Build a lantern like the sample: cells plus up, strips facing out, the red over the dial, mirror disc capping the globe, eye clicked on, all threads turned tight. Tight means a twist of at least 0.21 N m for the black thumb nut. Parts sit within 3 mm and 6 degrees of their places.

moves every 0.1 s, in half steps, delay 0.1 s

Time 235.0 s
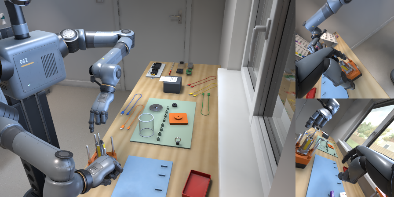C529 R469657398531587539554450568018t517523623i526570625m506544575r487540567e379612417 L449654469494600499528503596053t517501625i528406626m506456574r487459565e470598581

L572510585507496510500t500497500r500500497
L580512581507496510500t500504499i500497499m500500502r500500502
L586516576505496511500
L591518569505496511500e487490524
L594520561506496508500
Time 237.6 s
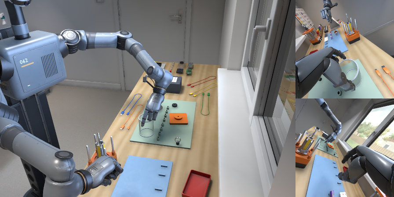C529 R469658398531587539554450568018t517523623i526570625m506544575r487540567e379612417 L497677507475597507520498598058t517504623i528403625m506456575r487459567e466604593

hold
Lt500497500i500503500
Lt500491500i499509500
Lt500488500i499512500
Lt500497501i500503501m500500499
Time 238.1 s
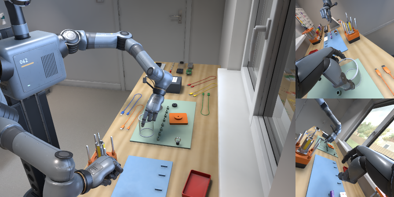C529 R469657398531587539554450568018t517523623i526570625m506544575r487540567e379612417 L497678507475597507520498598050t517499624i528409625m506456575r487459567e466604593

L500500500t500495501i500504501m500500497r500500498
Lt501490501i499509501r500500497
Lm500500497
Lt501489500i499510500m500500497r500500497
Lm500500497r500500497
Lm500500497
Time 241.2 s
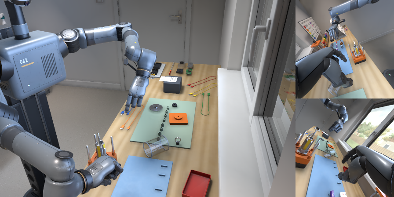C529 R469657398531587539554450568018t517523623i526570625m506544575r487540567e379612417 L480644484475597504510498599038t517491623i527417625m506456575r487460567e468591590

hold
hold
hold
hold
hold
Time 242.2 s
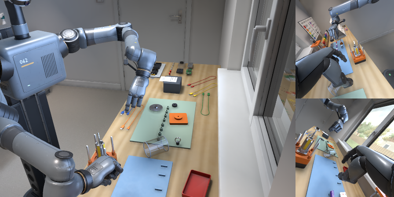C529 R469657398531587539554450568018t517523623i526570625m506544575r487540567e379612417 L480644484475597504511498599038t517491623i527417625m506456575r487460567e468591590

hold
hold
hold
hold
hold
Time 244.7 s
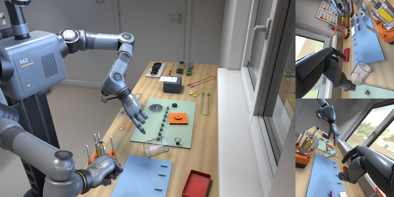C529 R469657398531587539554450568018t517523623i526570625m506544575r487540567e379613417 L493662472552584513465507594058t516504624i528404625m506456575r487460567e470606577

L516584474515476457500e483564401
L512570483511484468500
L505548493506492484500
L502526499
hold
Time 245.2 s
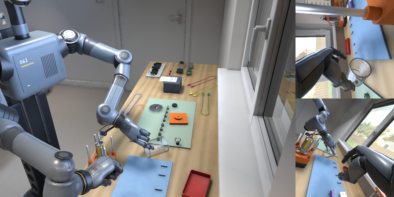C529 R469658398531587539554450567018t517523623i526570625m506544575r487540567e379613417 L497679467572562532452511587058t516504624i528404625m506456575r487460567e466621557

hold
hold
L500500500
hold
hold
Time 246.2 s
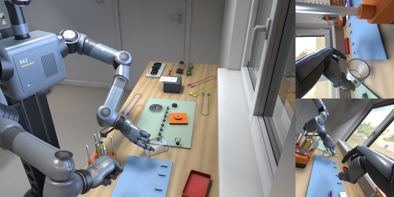C529 R469657398531587539554450568018t517523623i526570625m506544575r487540567e379613417 L498680467572562532452511587058t516504624i528404625m506456575r487460567e466621557

hold
hold
hold
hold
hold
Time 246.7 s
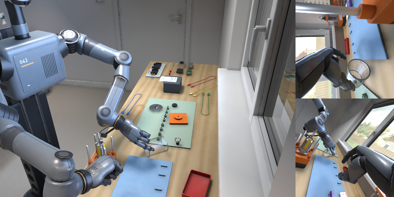C529 R469657398531587539554450568018t517523623i526570625m506544575r487540567e379613417 L498680467572562532452511587058t516504624i528404625m506456575r487460567e466621557

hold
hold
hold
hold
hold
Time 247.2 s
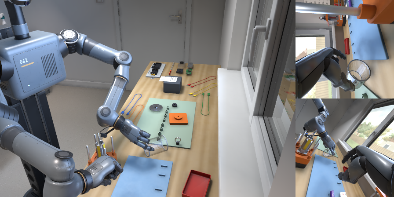C529 R469657398531587539554450568018t517523623i526570625m506544575r487540567e379613417 L498680467572562532452511587058t516504624i528404625m506456575r487460567e466621557

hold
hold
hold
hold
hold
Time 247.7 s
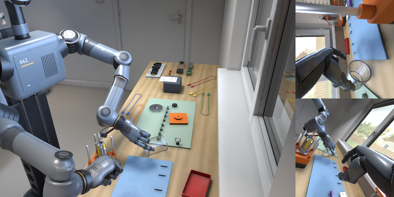C529 R469657398531587539554450568018t517523623i526570625m506544575r487540567e379613417 L498680467572562532452511587058t516504624i528404625m506456575r487460567e466621557

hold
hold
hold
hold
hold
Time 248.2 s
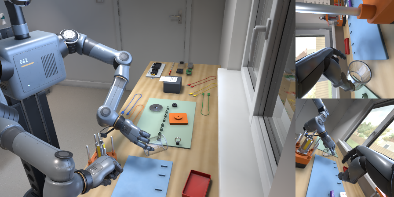C529 R469657398531587539554450568018t517523623i526570625m506544575r487540567e379613417 L498680467572562532452511587058t516504624i528404625m506456575r487460567e466621557

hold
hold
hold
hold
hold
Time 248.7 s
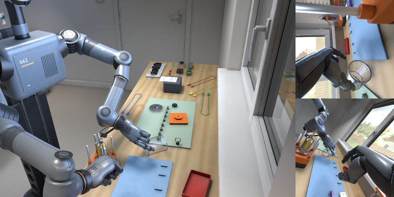C529 R469657398531587539554450568018t517523623i526570625m506544575r487540567e379613417 L498680467572562532452511587058t516504624i528404625m506456575r487460567e466621557

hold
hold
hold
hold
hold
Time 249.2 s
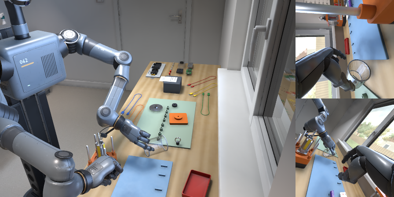C529 R469657398531587539554450568018t517523623i526570625m506544575r487540567e379613417 L498680467572562532452511587058t516504624i528404625m506456575r487460567e466621557

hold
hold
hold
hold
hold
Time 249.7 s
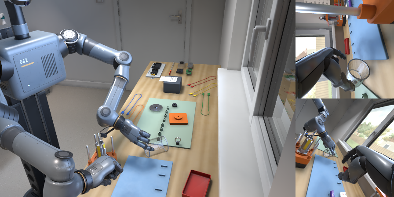C529 R469657398531587539554450568018t517523623i526570625m506544575r487540567e379613417 L498680467572562532452511587058t516504624i528404625m506456575r487460567e466621557

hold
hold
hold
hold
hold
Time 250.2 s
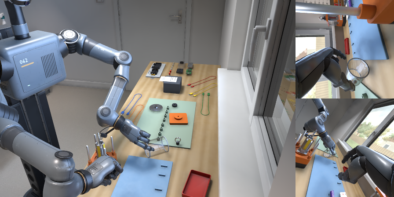C529 R469657398531587539554450568018t517523623i526570625m506544575r487540567e379613417 L498680467572562532452511587058t516504624i528404625m506456575r487460567e466621557

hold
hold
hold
L498502501
L500510504499504498500
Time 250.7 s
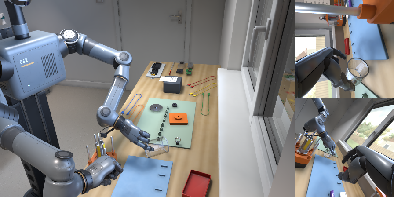C529 R469657398531587539554450568018t517523623i526570625m506544575r487540567e379613417 L498680467572562532452511587058t516504624i528404625m506456575r487460567e466621557

L500522509501508497500
L501532511502508499500
L500536509500506500500
L500532504
L500526500
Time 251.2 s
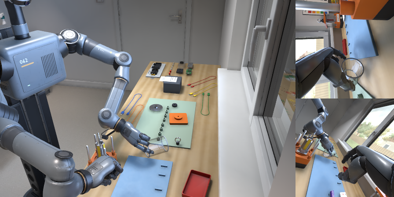C529 R469657398531587539554450568018t517523623i526570625m506544575r487540567e379613417 L498687469574561529456511589058t516504624i528404625m506456575r487460567e466623559

L500516500
hold
hold
Lt500497500i499504500
Lt500491500i499510500
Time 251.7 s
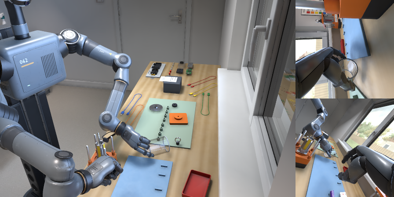C529 R469657398531587539554450568018t517523623i526570625m506544575r487540567e379613417 L498690469574561528457511589058t516504624i528404625m506456575r487460567e465625559

Lt500488500i499512500
Lt500490500i499506500
Lt501498500
Lt501493501i499510501m500500498r500500498
Lt501488501i499516500m500500497r500500497
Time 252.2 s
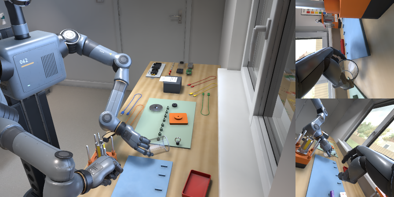C529 R469657398531587539554450568018t517523623i526570625m506544575r487540567e379613417 L498690469574561528457511589048t517498623i527410625m506456575r487460567e465625559

Lt501485501i499516500
Lt501484500m500500497r500500497
Lm500500497r500500497
Lm500500497
Lm500500497r500500497
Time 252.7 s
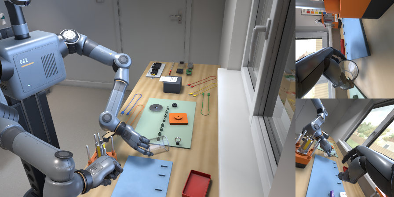C529 R469657398531587539554450568018t517523623i526570625m506544575r487540567e379613417 L498690469574561528457511589047t516498624i527412625m506456570r487460562e465625559

hold
Lm500500497r500500497
L500492500e504488500
L500482500499500503500m500500497r500499498
L500472500496500511500
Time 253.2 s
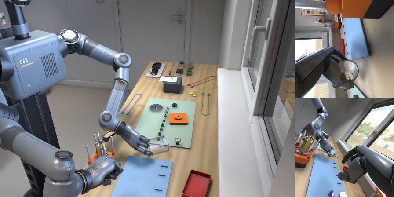C529 R469657398531587539554450568018t517523623i526570625m506544575r487540567e379612417 L498689469574562528457511589047t516498624i527412625m506456566r487459558e465623559

L503468501494500519500
L505466502490500525500m500499498r500499499
L505466502490500529500
L505466502487500533500
L505468502485500534500
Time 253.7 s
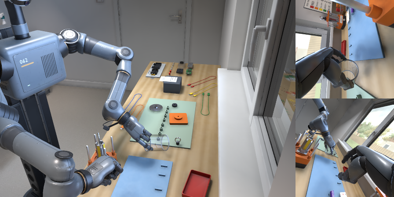C529 R469657398531587539554450568018t517523623i526570625m506544575r487540567e379612417 L498681469559577523455509589047t516498624i527412625m506455563r487458557e468618565

L506474504486500536500
L506476504488500535500
L506476504488498535500e506468526
L505478502486498536500
L508482503486500536500
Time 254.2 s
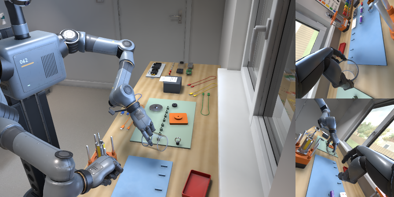C529 R469658398531587539554450568018t517523623i526570625m506544575r487540567e379613417 L499675469531594512452505588047t516498624i527412625m506455563r487458557e469611573

L508484503485500534500
L506486504485498534500t503484500r500499500
L506488504488500535500
L508492503488500535500
L508494503486500536500
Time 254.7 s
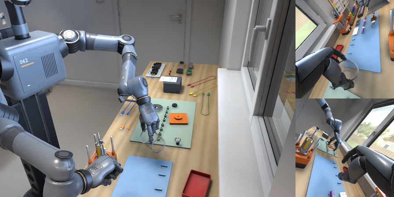C529 R469657398531587539554450568018t517523623i526570625m506544575r487540567e379613417 L499672470499600499452500588047t517497624i527412625m506455563r486457557e470606578

L506498504486500536500
L506498504486498536500
L506500504488498535500
L505500502488500535500
L505502502488500535500
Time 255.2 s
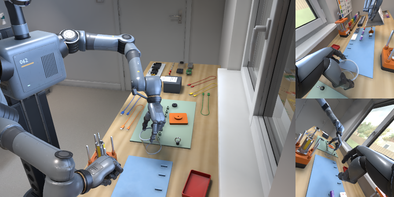C529 R469657398531587539554450568018t517523623i526570625m506544575r487540567e379613417 L500671470467594486452496588047t517497624i527412625m506455563r486457557e470605579

L504504503487500533500
L503502501489500528500
L503500501493500521500
L501500502495500513500
L501500502495498509500
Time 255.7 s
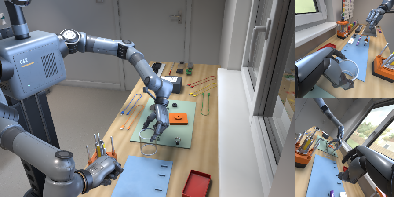C529 R469658398531587539554450568018t517523623i526570625m506544575r487540567e379613417 L500672470445581478454493588047t517497624i527412625m506455563r486457557e469611576

hold
hold
hold
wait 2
L500492500
L500484500
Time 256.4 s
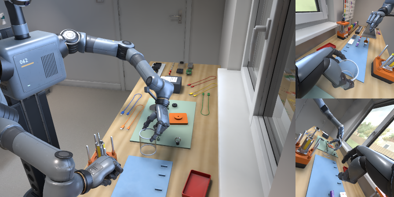C529 R469658398531587539554450568018t517523623i526570625m506544575r487540567e379613417 L500671470443579476453493588047t517497624i527412625m506455563r486457557e469613576

L497468499500502500500
L495454498
L485440492500504500500e505468506
L473432486503508501500e505464502
L461432479503510501500e505468497
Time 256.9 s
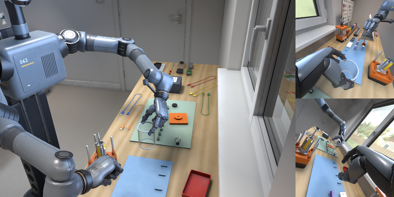C529 R469657398531587539554450568018t517523623i526570625m506544575r487540567e379613417 L498660469442579478456493589047t517497624i527412625m506455563r486457557e470608577

L453434476502512499500e505474496
L446438471500514500500e506474488
L440442469500516500500
L438448468503518501500
L437450466503518501500
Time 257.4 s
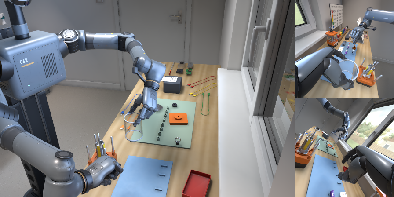C529 R469658398531587539554450568018t517523623i526570625m506544575r487540567e379613417 L484644462441579486467491594047t517497624i527412625m506455563r486457557e471601575

L434452465502518499500
L432454466500518500500
L432458466500518500500
L432460464502518499500e502480463
L429464463502518499500
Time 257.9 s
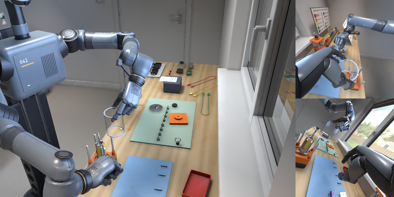C529 R469657398531587539554450568018t517523623i526570625m506544575r487540567e379613417 L466632453440580498483490598047t517497624i527412625m506455563r486457557e472597567

L432470464502518499500
L446494471500514500500
L462520481500510500500
L479540493
L493544499t500485498i499511498
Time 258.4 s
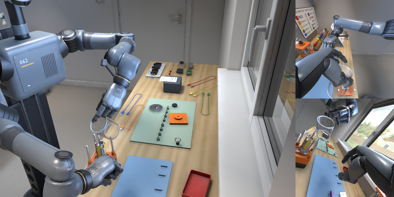C529 R469657398531587539554450568018t517523623i526570625m506544575r487540567e379613417 L452630446441580507496489599030t518486624i526424625m506455563r486457557e471595557

L501536502t498507500i501491500m500501509r500502507
L501520502
Lm500500507r500501507
L500502500m500500505r500501505
hold
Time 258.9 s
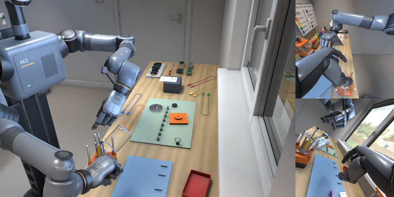C529 R469658398531587539554450568018t517523623i526570625m506544575r487540567e379613417 L451637446440580506496489599037t516490624i527417625m506456572r487459564e471599557

L500500500
hold
hold
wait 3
Lt500502500i500497500m500500503
Lt500508500i501490501m500497518
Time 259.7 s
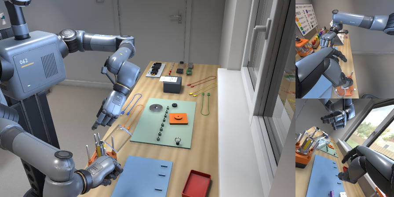C529 R469657398531587539554450568018t517523623i526570625m506544575r487540567e379613417 L452637446440580506496489599039t516491624i527416625m506457575r487460567e471599557

Lt501514500i501486501m500477540
Lt501518499i502481499m500452546
Lm500441531
Lt500508498i501492498m500456510
Li500498500
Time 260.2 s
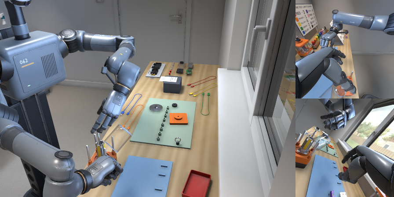C529 R469657398531587539554450568018t517523623i526570625m506544575r487540567e379613417 L452637446440580506496489599093t517510623i529396624m506406626r487460567e471599557

Li500499500
hold
L502500504t500498501i500502501m500502500
L512500512499498503500
L530502525498492505500
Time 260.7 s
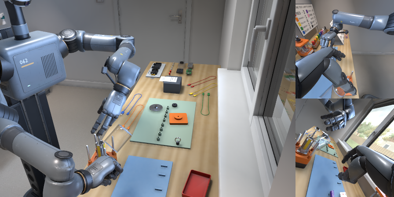C529 R469658398531587539554450568018t517523623i526570625m506544575r487540567e379613417 L452637446440580506496489599096t517512622i529395624m506395624r487460567e471599557

L550508543496480511500
L562516554494470516500
L567522561490462520500
L569530560486458522500e487514593
L566538557484454521500
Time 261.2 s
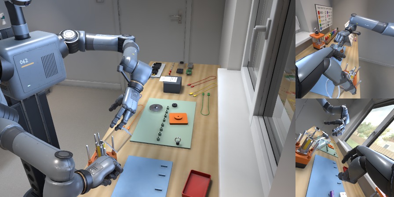C529 R469657398531587539554450568018t517523623i526570625m506544575r487540567e379613417 L467640458431571485472493596096t517510623i529396624m506396625r487460567e471603573

L559546553484454521500
L550556547481454520500
L538560537481460516500
L519552520489474510500
L502536504495488504500
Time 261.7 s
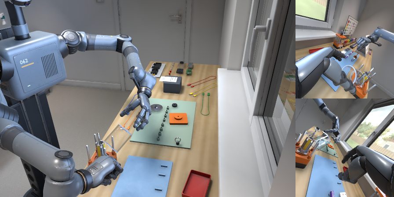C529 R469657398531587539554450568018t517523623i526570625m506544575r487540567e379613417 L481655469434553447437500578096t517510623i529396624m506396625r487460567e464610595

L496518497
hold
hold
hold
hold
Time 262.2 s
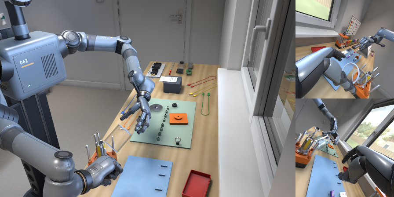C529 R469657398531587539554450568018t517523623i526570625m506544575r487540567e379613417 L480657469435553445436500577096t517510623i529396624m506396625r487460567e464611595

hold
L494504496t500499500i500502500m500501500
L489508492t500497501i500503501m500502500
L485512487t500492502i500505501m500505500r500500498
L482514486t500499500i500501500m500501500r500499500
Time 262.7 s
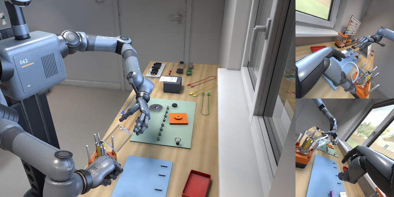C529 R469657398531587539554450568018t517523623i526570625m506544575r487540567e379613417 L479658468435553446436500577094t517508623i529398625m506397624r487460567e464611595

L482514486i500499500r500500501
L483512488r500500501
L486510489
L489508492t500501500
hold
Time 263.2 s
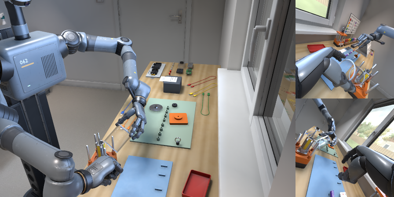C529 R469657398531587539554450568018t517523623i526570625m506544575r487540567e379613417 L475662465435553446436500577093t517508623i529398625m506398625r487460567e465612592

hold
L500500500
Lt500493500i500505500m500506500
Lt500487500i499510500m500511500
Lt500487500i499510499m500512500
Lt500489500i499509499m500512500
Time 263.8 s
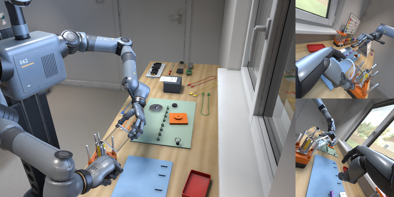C529 R469657398531587539554450568018t517523623i526570625m506544575r487540567e379613417 L474662464435553445436500577077t517499624i528406625m506406625r487460567e465612592

Lt500494500i500504500m500505500
Li500501500m500501500
Lt500488500i500503501m500502500r500500498
Lt500483500i500506501m500506500r500500497
Lt501483500i499508501m500508500
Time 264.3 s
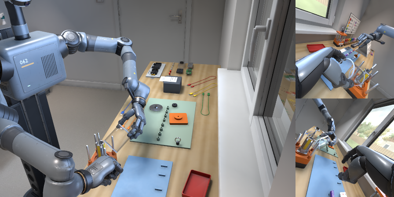C529 R469657398531587539554450568018t517523623i526570625m506544575r487540567e379613417 L474662464435553445436500577070t517495623i528409625m506408625r487460566e465612592

Lr500500497
Lm500509499r500500497
hold
Lr500500497
L500498500e502492499
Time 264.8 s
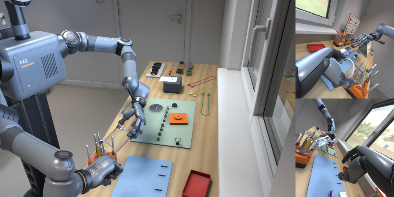C529 R469657398531587539554450568018t517523623i526570625m506544575r487540567e379613417 L474662464435553445436500577069t517494624i528409625m506409625r487460561e465612592

L501492502
L501486502501500497500m500508499r500499497
L501482502504500494500
L501482502505500493500
L500480500505500493500
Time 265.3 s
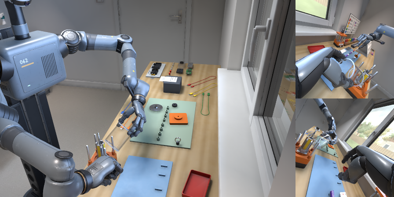C529 R469658398531587539554450568018t517523623i526570625m506544575r487540567e379613417 L475659465436556446436500577069t517494624i528410625m506409624r487459557e465609592

L499480498507500492500r500499499
L499478498508500489500
L497470499513500485500e509436491
L494460496519500480500e506430486
L489452492522500476500e503446492
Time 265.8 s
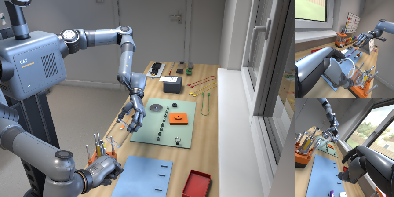C529 R469658398531587539554450568018t517523623i526570625m506544575r487540567e379613417 L475653464443567452436500577069t517494624i528410625m506409624r486458556e467597590

L486452489524498473500e502466490
L485452487526498472500
L484454485524496473500
L481454483525494474500
L478456482527490473500
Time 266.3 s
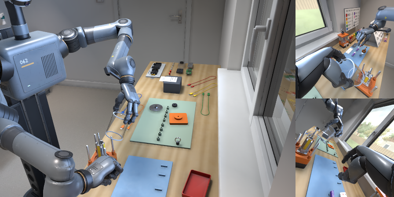C529 R469657398531587539554450568018t517523623i526570625m506544575r487540567e379613417 L472641462463588469433499574069t517494624i528410625m506409624r486458556e468586586

L478458482528488475500
L477462485526484476500
L476464483524482477500
L475466481523480480500e498460428
L475468481520476481500
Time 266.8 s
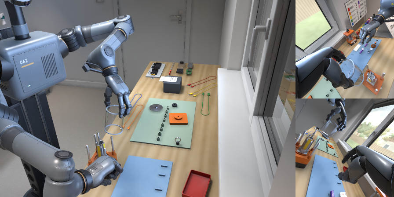C529 R469657398531587539554450568018t517523623i526570625m506544575r487540567e379613417 L466631458487598488423497563069t517494624i528410625m506409624r486458556e470578572

L475470481517474485500
L477478485513476489500
L483486488507482492500t502484500r500499500
L490494494503488496500
hold
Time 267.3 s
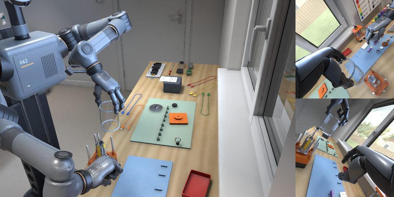C529 R469658398531587539554450568018t517523623i526570625m506544575r487540567e379613417 L461626454499600498411500545069t517494624i528410625m506409624r486457556e468571554

hold
hold
hold
hold
L489496492502496499500
L477494485502490499500
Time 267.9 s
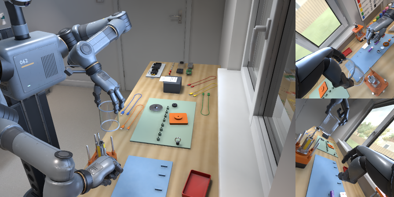C529 R469658398531587539554450568018t517523623i526570625m506544575r487540567e379613417 L461626454499600498411500545069t517494624i528410625m506409624r486457556e468571554

L464494475501482497500
L457500470501478497500
L459512471501476497500
L469526477501478497500e479500443
L483542488501486497500
